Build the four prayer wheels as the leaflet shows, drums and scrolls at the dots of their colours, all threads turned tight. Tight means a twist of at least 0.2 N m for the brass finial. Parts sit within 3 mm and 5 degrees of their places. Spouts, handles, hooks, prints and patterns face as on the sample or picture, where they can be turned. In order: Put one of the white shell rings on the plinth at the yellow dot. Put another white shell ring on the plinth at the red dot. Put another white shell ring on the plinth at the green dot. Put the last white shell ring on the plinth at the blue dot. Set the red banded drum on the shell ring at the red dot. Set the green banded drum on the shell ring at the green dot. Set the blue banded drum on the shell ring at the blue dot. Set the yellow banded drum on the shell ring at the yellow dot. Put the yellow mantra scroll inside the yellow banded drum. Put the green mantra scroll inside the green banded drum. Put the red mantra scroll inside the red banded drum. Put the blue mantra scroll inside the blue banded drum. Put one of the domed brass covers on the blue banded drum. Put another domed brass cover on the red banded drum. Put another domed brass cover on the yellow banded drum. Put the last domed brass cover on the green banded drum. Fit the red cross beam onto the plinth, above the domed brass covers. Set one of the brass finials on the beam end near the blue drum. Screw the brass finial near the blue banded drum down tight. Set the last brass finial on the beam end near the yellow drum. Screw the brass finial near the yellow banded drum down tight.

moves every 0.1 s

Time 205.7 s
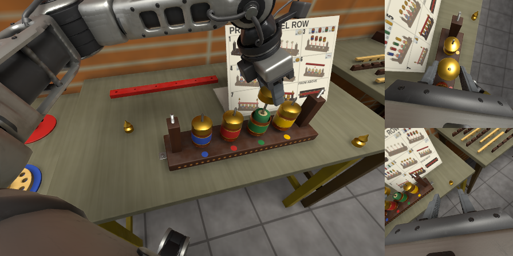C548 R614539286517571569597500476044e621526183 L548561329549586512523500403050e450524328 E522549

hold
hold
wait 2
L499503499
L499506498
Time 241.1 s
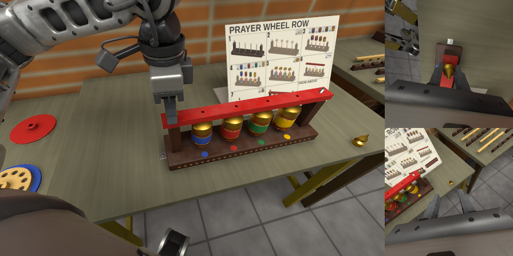C548 R614539286517571569597500476044e621526183 L489564315500600500483500599028e420527322 E522549

L500499500500481500509
L500499500500466500500
L500500500500453500500
L500500500500446500500e498493499
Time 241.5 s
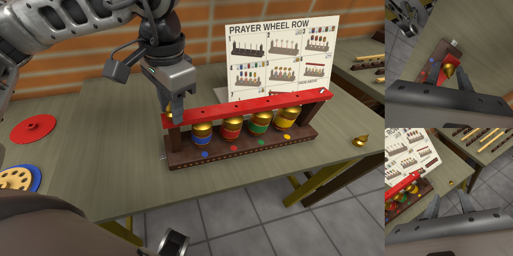C548 R614539286517571569597500476044e621526183 L489564315500600500433500574037e420526322 E522549

L500500500500445500500
L500500500500445500500
L500501500499445500500
L500500500500445500500
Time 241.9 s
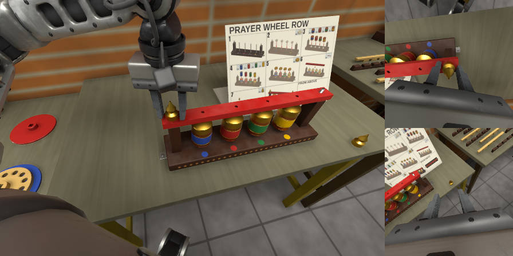C548 R614539286517571569597500476044e621526183 L489564315500600500400500499037e419524322 E522549

L500500500500445500500e498495499
L501500500500445500500
L500500500500445500500
L500500500500445500500
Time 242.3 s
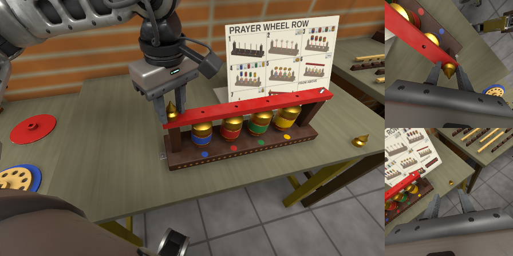C548 R614539286517571569597500476044e621526183 L489564315500600500433500426037e419523321 E522549

L500500500500445500500e497492498
L500500500500445500500
L500499500500445500500
L500500500500445500500
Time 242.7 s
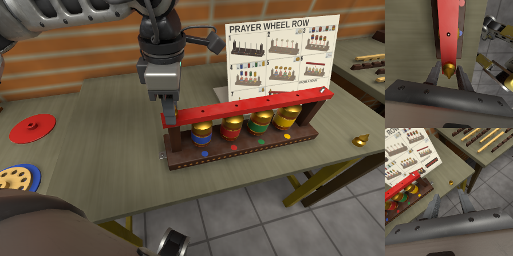C548 R617537289516571569597500477044e625525186 L491562316500600499511499401037e420518322 E522549

L500500500500445500500
L500500500501445500500
L500500500501445500500
L500500500500445500500e499493499
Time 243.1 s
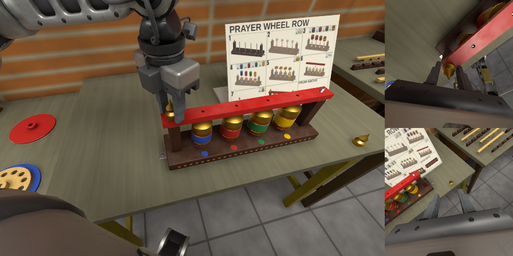C548 R617537289516571569597500477044e625525186 L492562316500600500581500441037e420517321 E522549

L500500500500445500500
L500500500500445500500
L500500500500445500500
L500500500500445500500e498493498
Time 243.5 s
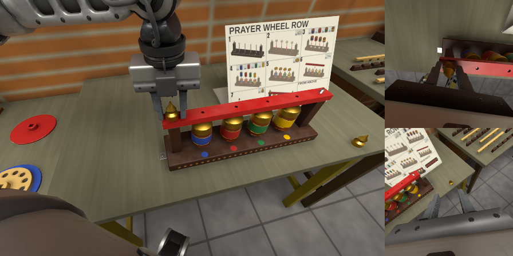C548 R614539286517571569597500476044e621526183 L489564315500600500598500520037e418517320 E522549

L500500500500445500500
L500499500500445500500
L500500500500447500500
L500500500500460500500
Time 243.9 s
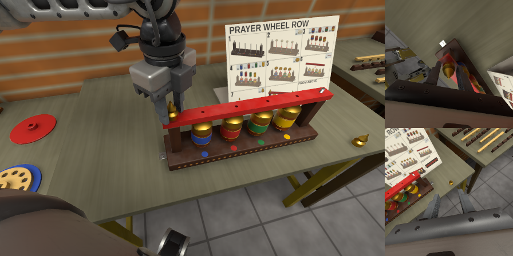C548 R614539286517571569597500476044e621526183 L489564315500600500555500584037e418514320 E522549

L500500500500477500492
L500500500500496500500
L500500500500514500494
L500500500500533500500
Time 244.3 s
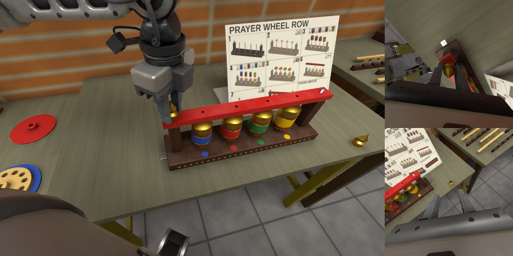C548 R614539286517571569597500476044e621526183 L489564315500600500558500582028e418514320 E522549

L500500500500548500500e500501500
L500500500500554500500
L500500500500555500500
L500500500500555500500
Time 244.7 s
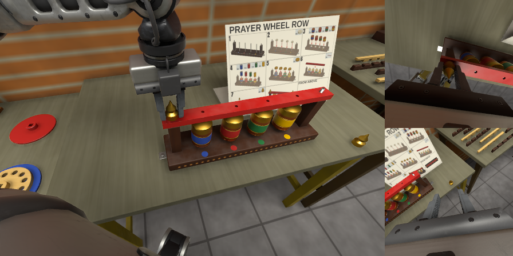C548 R614539286517571569597500476044e621526183 L489564315500600500599500515028e418516320 E522549

L500500500500555500500
L500500500500555500500
L500500500500555500500e500501500
L500500500500555500500
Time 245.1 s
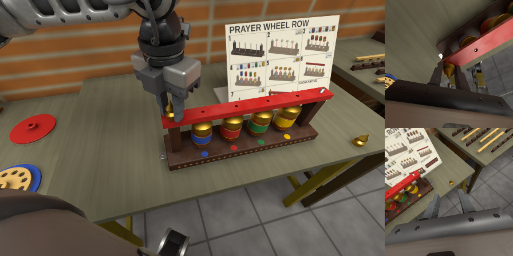C548 R614539286517571569597500476044e621526183 L489564315500600500577500437028e418518320 E522549

L500500500500555500500
L500500500500555500500
L500500500500555500500
L500500500500555500500
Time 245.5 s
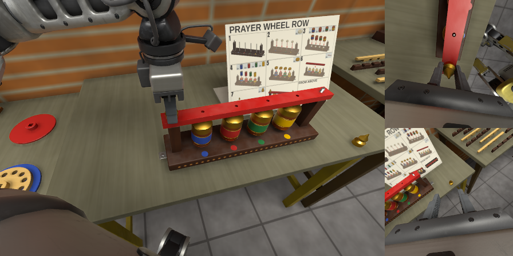C548 R614538286517571569597500476044e621526183 L489564315500600500505500400028e418520321 E522549

L500500500500555500500e502503501
L500500500500555500500
L500500500500555500500
L500500500500555500500e500501500
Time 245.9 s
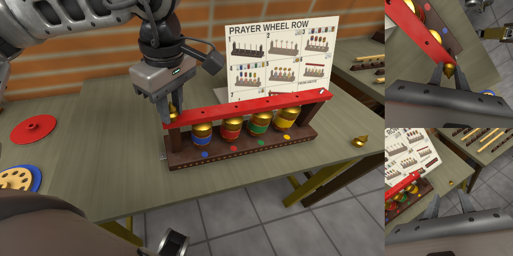C548 R614539286517571569597500476044e621526183 L489564315500600500429500429028e419523321 E522549

L500499500500555500500
L500499500500555500500
L500499500500555500500
L500499500500555500500
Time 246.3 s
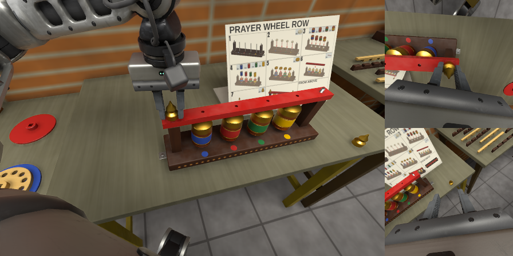C548 R614539286517571569597500476044e621526183 L489564315500600500400500504028e419524321 E522549

L500499500500555500500
L500499500500555500500e500503501
Re500499499 L500499500500555500500
L500499500500555500500e499500500
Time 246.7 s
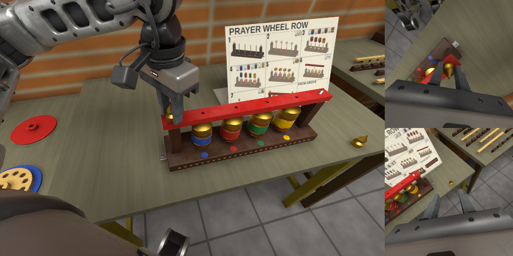C547 R614540286517571569597500476044e621526183 L489565315500600500436500577028e420527322 E522549

L500499500500553500500
L500499500500540500500
L500499500500525500500
L500499500500512500500
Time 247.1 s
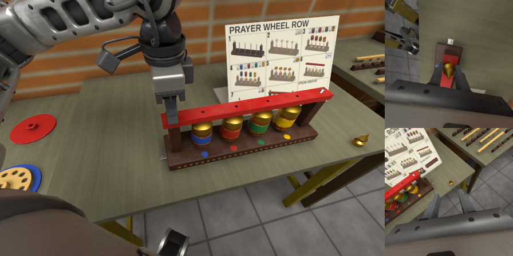C548 R614539286517571569597500476044e621526183 L489564315500600500483500599028e420527322 E522549

hold
hold
L500499500500492500510
L500499500500482500500
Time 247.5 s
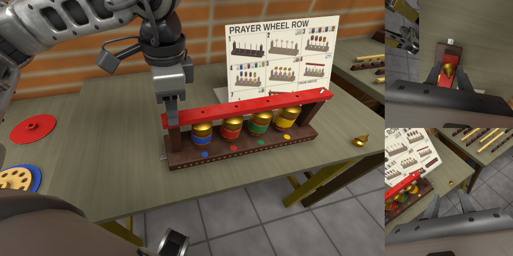C548 R614539286517571569597500476044e621526183 L489564315500600500476500597038e420527322 E522549

L500500500500466500500
L500500500500452500500
L500500500500446500500
L500500500500445500500e498494499
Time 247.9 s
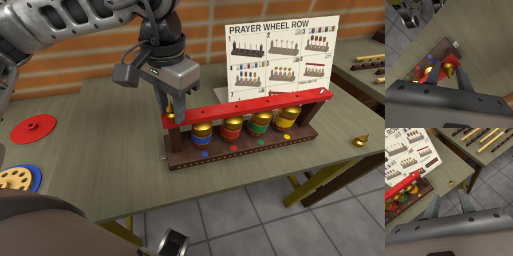C548 R614539286517571569597500476044e621526183 L489564315500600500418500558038e420526322 E522549

L500500500500445500500
L500500500500445500500
L500500500500445500500
L500500500500445500500e497495499
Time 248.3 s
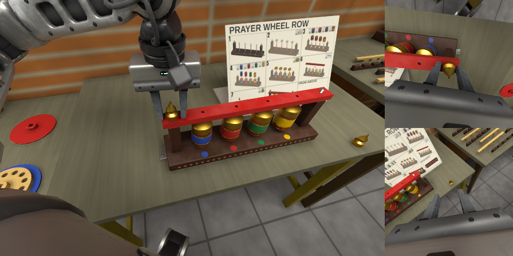C548 R614539286517571569597500476044e621526183 L489564315500600500402500478038e419524322 E522549

L500500500500445500500
L500500500500445500500
L500500500500445500500
L500500500500445500500e498495499
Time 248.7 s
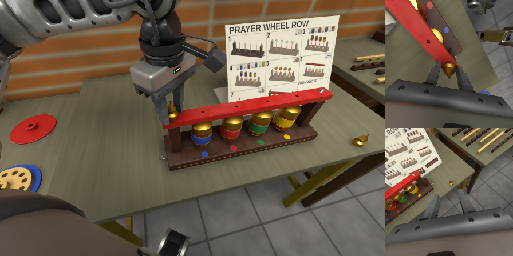C548 R614539286517571569597500476044e621526183 L489564315500600499450499413038e419522321 E522549

L500500500500445500500
L500500500501445500500
L500500500500445500500e497493498
L500500500500445500500
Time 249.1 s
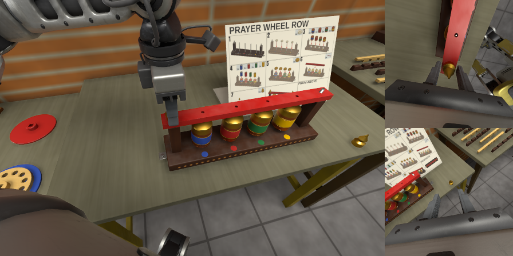C548 R614539286517571569597500476044e621526183 L489564315500600500531500405038e418520321 E522549

L500500500500445500500
L500500500500445500500
L500500500500445500500
L500500500500445500500
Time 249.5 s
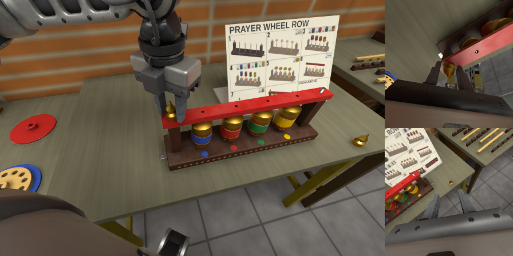C548 R614539286517571569597500476044e621526183 L489564315500600500591500459038e418518320 E522549

L500500500500445500500e498492498
L500500500500445500500
L500499500500445500500
L500500500500445500500
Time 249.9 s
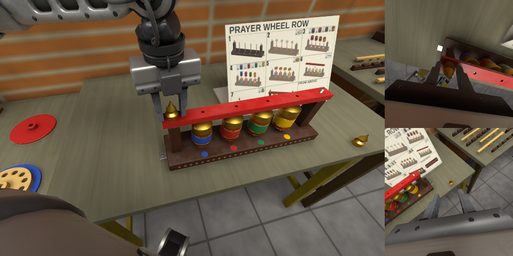C548 R614539286517571569597500476044e621526183 L489564315500600500592500540038e417516320 E522549

L500500500500445500500
L500500500500448500500
L500500500500461500500
L500500500500477500492
